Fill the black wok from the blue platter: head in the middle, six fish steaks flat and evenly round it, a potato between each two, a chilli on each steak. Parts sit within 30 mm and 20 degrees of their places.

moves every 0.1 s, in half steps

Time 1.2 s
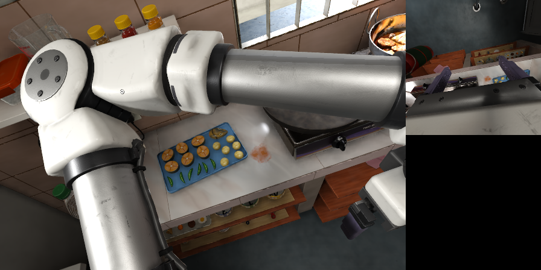C551 R541595274500600501403500476110e453536298

hold
R500504500
R500514500e500514500
R500526500e500528500
R500538500e500538500
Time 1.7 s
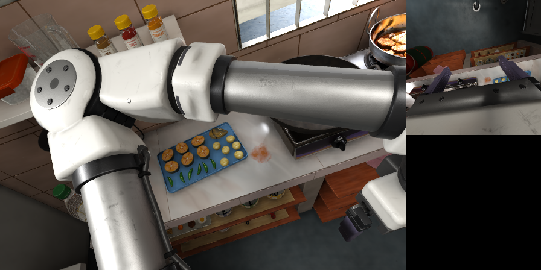C551 R541599274500600501403500476110e453539298

R500548500e502544501
R500552500e502546501
R500546500e500544500
R500542500e500542500
R500542500e500542500
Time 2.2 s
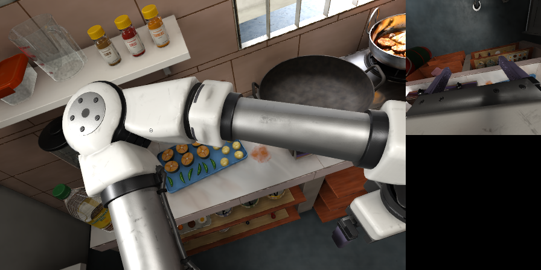C551 R541612274500600501403500476110e453550298

R500542500e500542500
R500542500e500542500
R500540500e500540500
R500540500e500540500
R500540500e500540500
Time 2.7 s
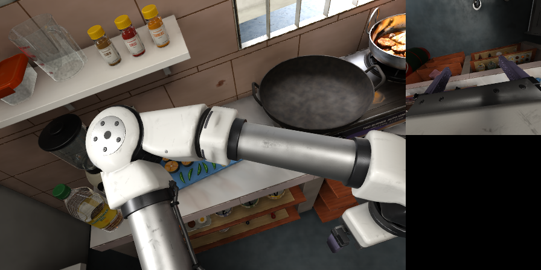C551 R541623274500600501403500476110e453561298

R500540500e500540500
R500538500e500540500
R500536500e498540499
R500530500e499538497
R500520500e499526497
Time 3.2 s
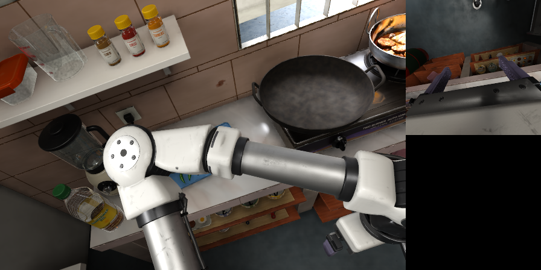C551 R541632274500600501403500476110e453572298

hold
hold
hold
hold
hold
B500499500
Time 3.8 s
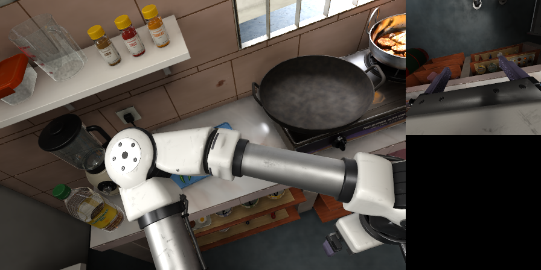C551 R541633274500600501403500476110e453573298

B502495500
B504488500
B507480500
B509473500
B511467500
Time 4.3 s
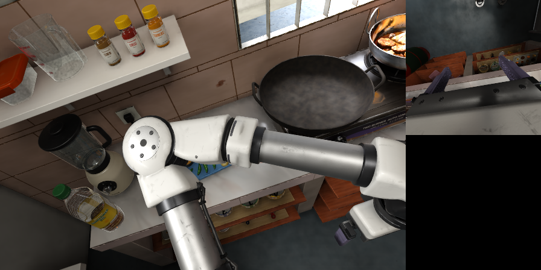C551 R549632279500600501403501476110e460573302

B513464500
B514461500
B514460500
B514460500
B513462500
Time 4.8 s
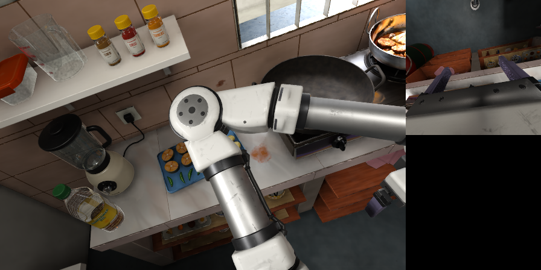C551 R568633291500600501403500476110e478573314

B512465500
B510469500
B509475500
B507481500
B504488500
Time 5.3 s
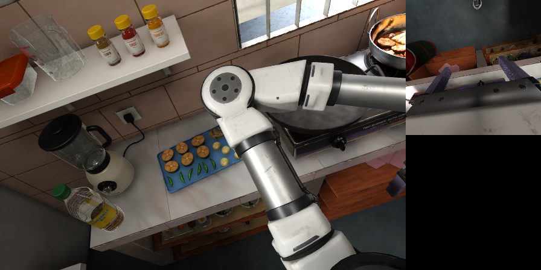C551 R580633299500600500403500476110e492573323

hold
hold
hold
hold
hold
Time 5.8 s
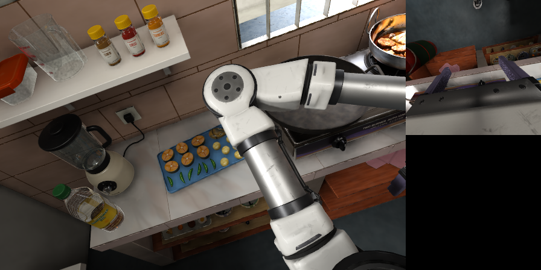C551 R580633299500600501403500476110e493573324

hold
R488504504500496500460
R473506511499492502460
R449510521499484502460
R427512532500476500500
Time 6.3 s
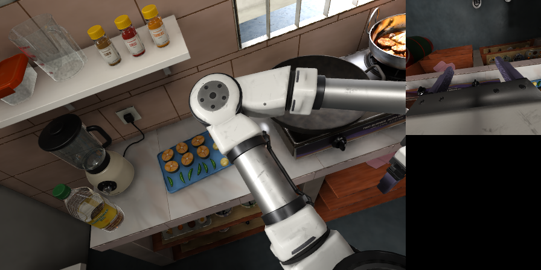C551 R573634303500600500405500467090e486574321

R411508541500470500466
R405502546500466500500
R404500548500466500500
R403500550500466500500
R403502550500466500500
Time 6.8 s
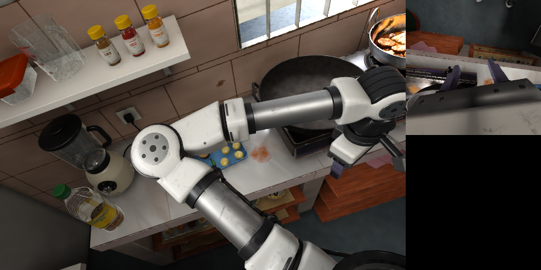C551 R547635316501600500420500440063e459580303

R402506547501466503500
R402512544501466503500
R403520542500466500500
R404528541500466500500
R406534542502466501500
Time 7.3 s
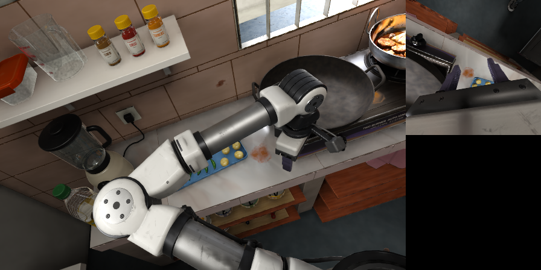C551 R521640327501600500442500418063e444586283

R410542542502466501500
R412548544500466500500
R415550546499466502500
R418552548501466503500
R424554554502466501500
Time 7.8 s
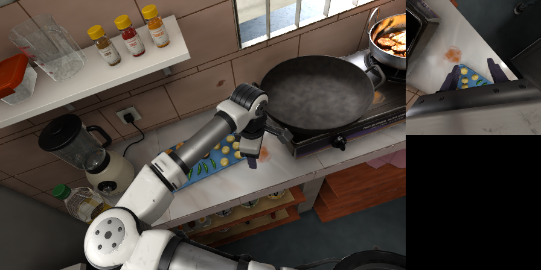C551 R498653340500600500471500404063e438593272

R426552558502466501500
R430548566500466500500
R435544574500466500500
R440538583502466501500
R446532589502468501500
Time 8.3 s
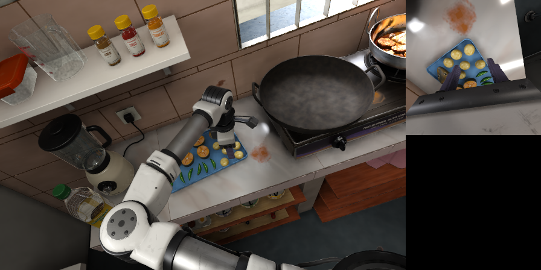C551 R480665359500600499502499400063e439599277

R451522595502468501500
R459514598502468501500
R469506595502472501500
R478502585502476501500
R487500564502482501500
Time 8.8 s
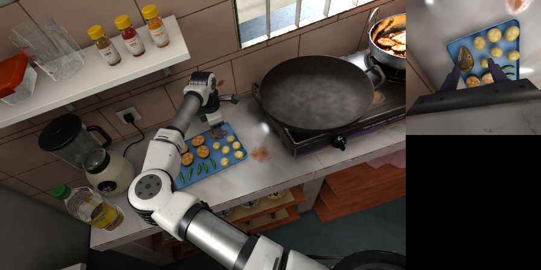C551 R471668382500600499528499404063e448602293

R495502543502488501500
R501500523
hold
hold
hold
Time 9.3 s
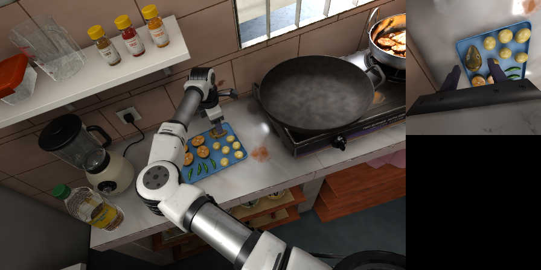C551 R471668386500600500531500405063e451603298

R496510502500502500500
R492520502500504500500
R492532502500504500500
R492538502
R497534501500502500500
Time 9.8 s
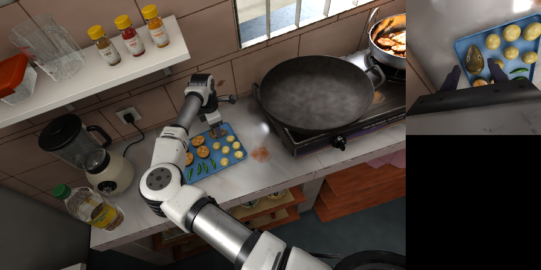C551 R469675386500600500529500404063e451606298

R500522500
R500510500
hold
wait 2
R500502500
R500504500
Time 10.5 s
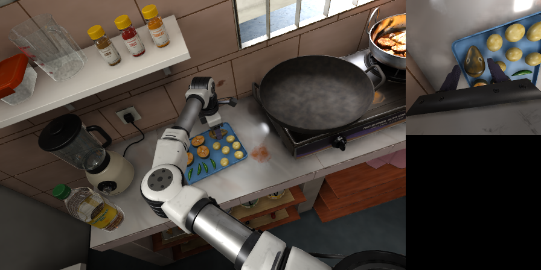C551 R469677387500600500528500404063e451607298

R501504498
R501504498
R500506500
hold
R500504500
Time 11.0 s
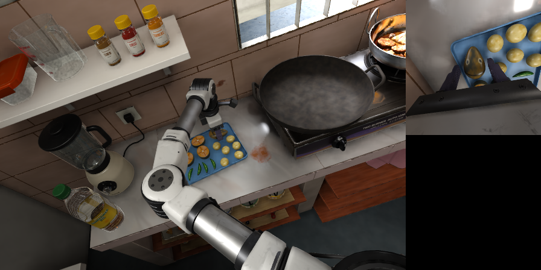C551 R469679386500600500528500404063e451608298

R500504500
R500506500
R500500500
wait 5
R498500499
R498498499500500500482
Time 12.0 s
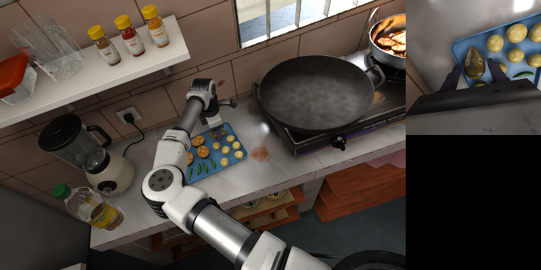C551 R469679386500600500528500404063e451608298

hold
hold
hold
hold
hold
R502500494
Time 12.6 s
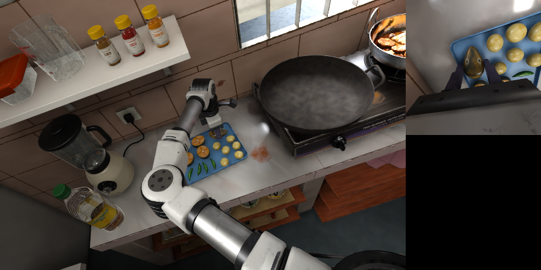C551 R469679386500600500528500404047e451608298

R505500486
R504500483
R505500486
R503500492
hold
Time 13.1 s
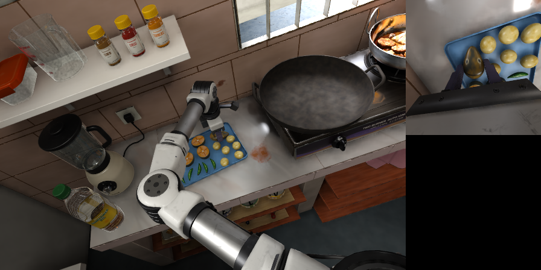C551 R470679383500600500528500404047e449608295

hold
R500500500501500498511
hold
hold
hold
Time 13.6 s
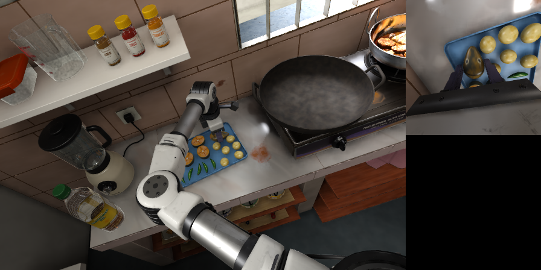C551 R470679383500600501528500404057e449608295

hold
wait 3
R500488500
R500474500497500501500
R500462500
R500460500500500500503
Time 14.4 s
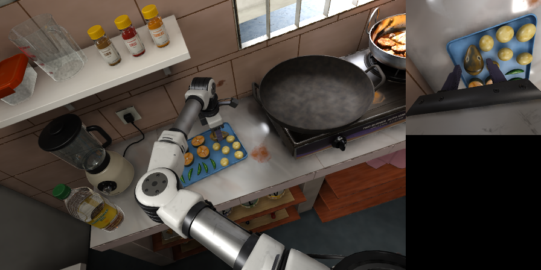C551 R470674383500600499528499404058e449605295

R504472501
R510490500
hold
hold
hold
hold
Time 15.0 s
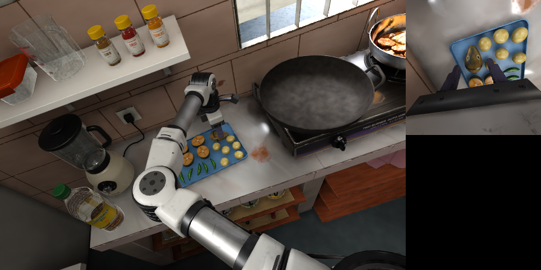C551 R471670383500600500528500404061e449603295

hold
R502518501
R502536501500502500500
R503542499
R500534500
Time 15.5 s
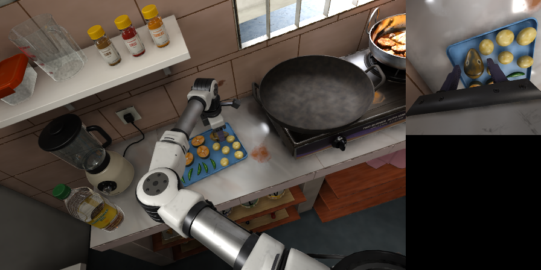C551 R471677383500600500527500404061e449606296

R500520500
hold
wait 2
R498502499
R498504499
R500506500
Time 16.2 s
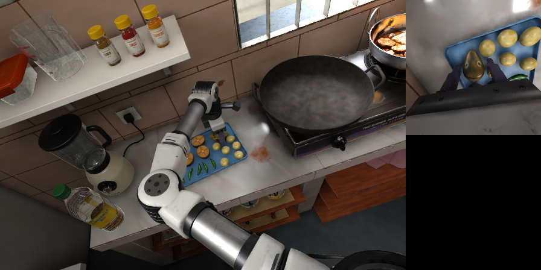C551 R471679383500600500527500404061e449608296

R500506500
R500508500
R500508500
R500506500
R500506500
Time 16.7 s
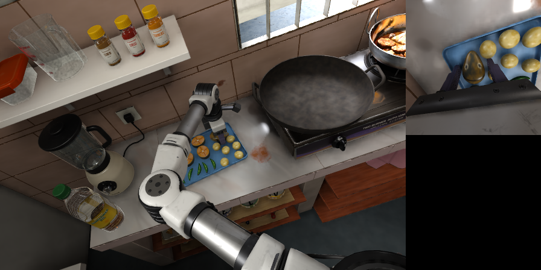C551 R471681383500600500527500404061e450609296

R500506500
R500500500
hold
hold
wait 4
R500498500
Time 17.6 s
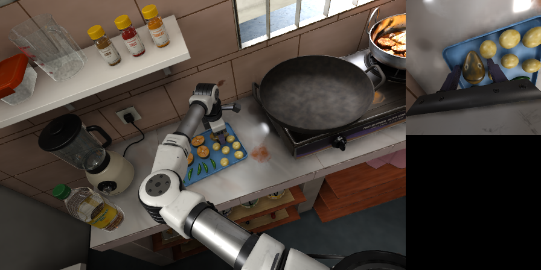C551 R471681383500600500527500404061e450609296

R500496500499500502485
R500496500
R502498501500500500500
hold
hold
hold
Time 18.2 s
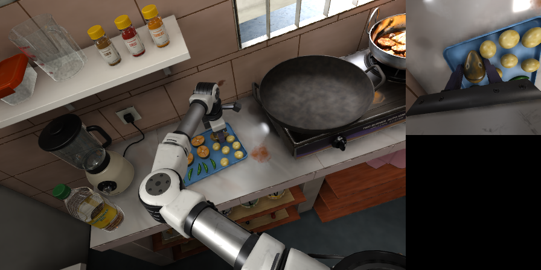C551 R471681383500600500527500404048e450608296

R500486500
R499474494
R499466473
R499468446500502500500
R500472420500504500500
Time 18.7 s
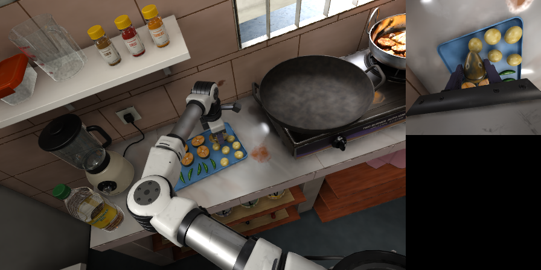C551 R471674375500600500526500404048e446605291

R504478403500504500500
R511476396500506500500
R519466399498506499500
R529452408498506499500
R537438421498506499500
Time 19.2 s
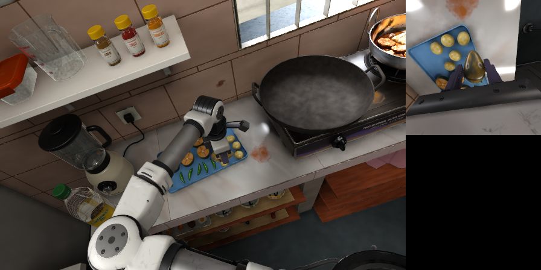C551 R476665350500600501522501402048e437598270

R550428442
R558420462498504499500e503462492
R565416487498506499500e511460520
R568416503498506499500e517460539
R574420519500506500500
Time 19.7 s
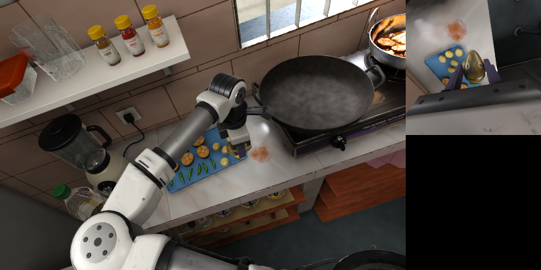C551 R492643344500600500517500401048e438587269

R573428531500506500500
R575434542500506500500
R576440548500506500500
R579448552500506500500
R580456557500506500500
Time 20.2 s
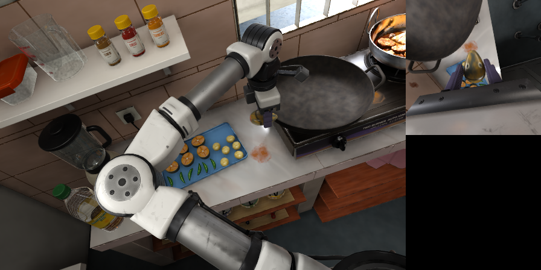C551 R513627356500600500511500401048e449577288

R581464563500504500500
R582472564500504500500
R584480565500506500500
R584492568500506500500
R584506568500506500500
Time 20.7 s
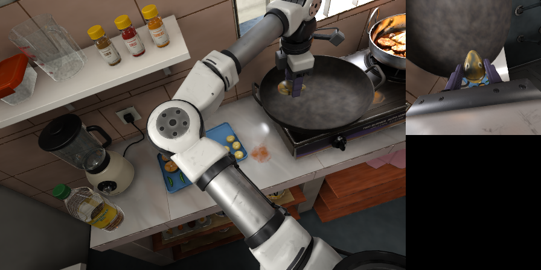C551 R535622373500600499507499400048e468574309

R582516564503506499500
R573526555503504499500
R559534545
R541534533500502500500
R524528519
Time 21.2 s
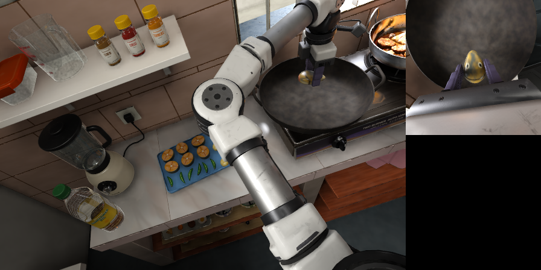C551 R551629385500600499504499400048e485578322

R510516510503502499500
hold
hold
hold
R499512497
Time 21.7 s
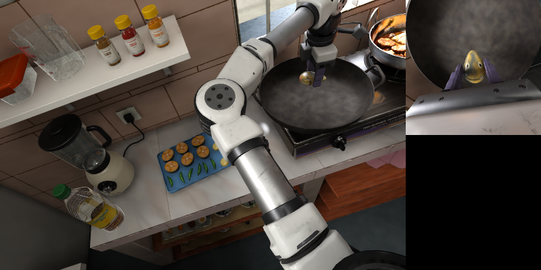C551 R552631386500600500503500400048e486579323

R499528497
R498548499
R500560500
R500564500
R500558500
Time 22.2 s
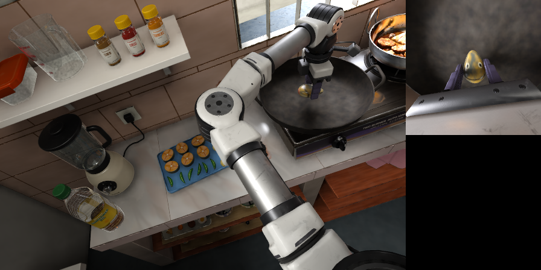C551 R552645385500600500503500400048e485585324

R498544499
R498528499
R500514500
hold
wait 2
R500500500
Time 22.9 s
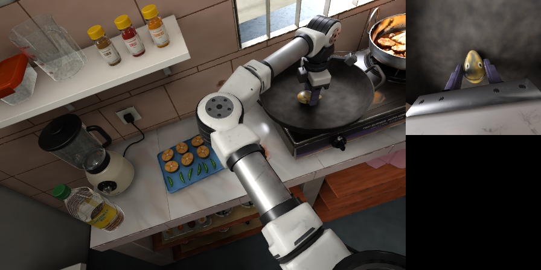C551 R552650385500600500503500400048e484588324

R500502500
R500506500
R500506500
R500506500
R500506500
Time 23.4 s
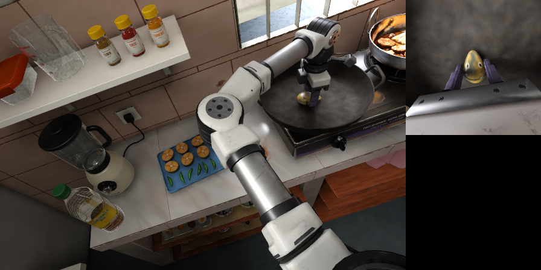C551 R552652385500600500503500400048e484589324

R500508500
R500508500
R500506500
R500500500
hold
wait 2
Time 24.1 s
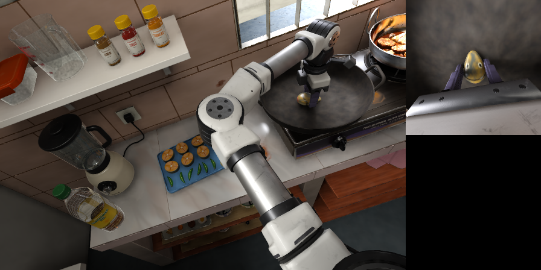C551 R552652385500600500503500400048e484590325

hold
hold
hold
R500500500498500499513
hold
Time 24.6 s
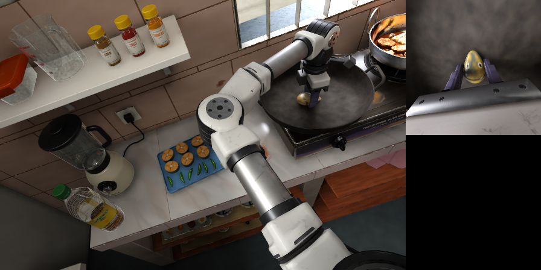C551 R552652385500600500503500400048e484590325

hold
hold
hold
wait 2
R500486500
R497470498
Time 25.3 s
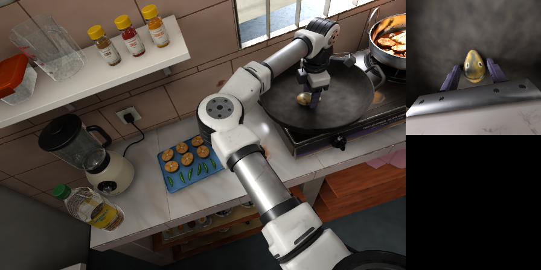C551 R552651385500600500503500400061e484589325

R484448491500494500500
R468434480500486500500
R445434464499480502500
R428446450499476502500
R416460442500472500500
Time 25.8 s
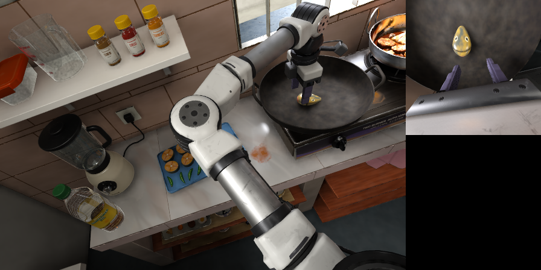C551 R539636377500600500519500402061e474580317

R412472437500472500500
R411486436498472499500
R411500436498472499500
R409514438497472501500
R410522440499470502500
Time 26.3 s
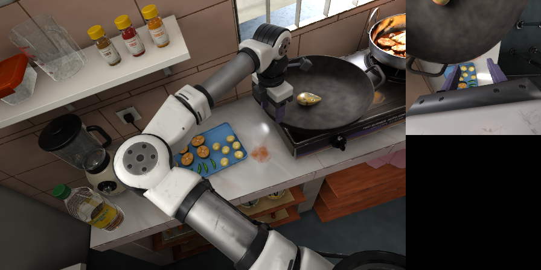C551 R515635360500600500544500410061e454577296

R411532446499470502500
R410540450500472500500
R410548458500472500500
R408554464500470500500
R407556472497470501500
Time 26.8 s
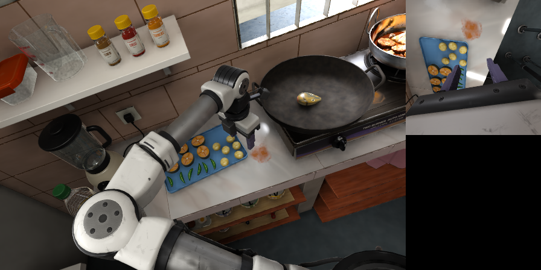C551 R490647349500600500567500425061e442581275

R409556481497472501500
R406556491500472500500
R405556500502470501500
R403552511502470501500
R402546522500470500500
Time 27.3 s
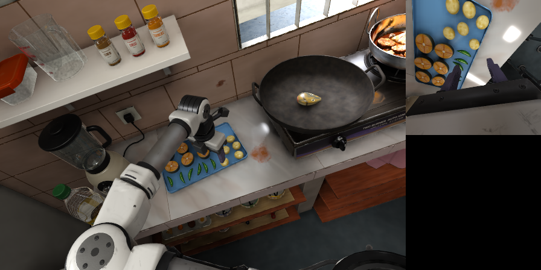C551 R465661349501600500584499446061e437588264

R401540531499472502500
R405534539499472502500
R413526542502474501500
R426520541502478501500
R446514533501484503500
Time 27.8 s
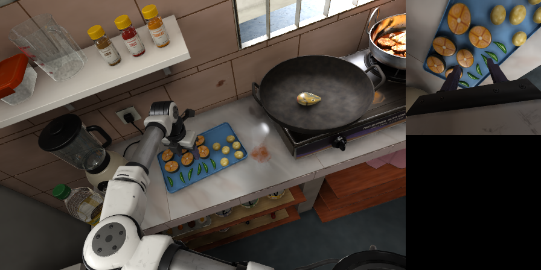C551 R442669359501600499594499467061e437595269

R467510523501488503500
R484506513
R497502505
hold
hold
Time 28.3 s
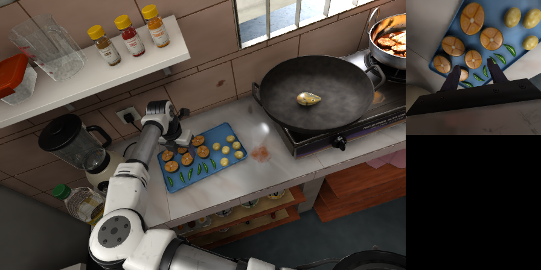C551 R439670361500600500596500471061e438596272

R500516500500508500500
R501534498500516500500
R501544498501514498500
R501538498
R500528500500500500500
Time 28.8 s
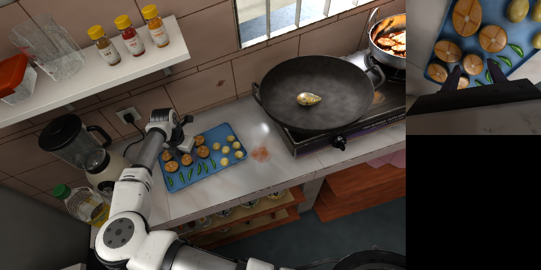C551 R439678361500600500593500463061e438600272

R502516501
R500506500
hold
R500500500500500500483
hold
hold
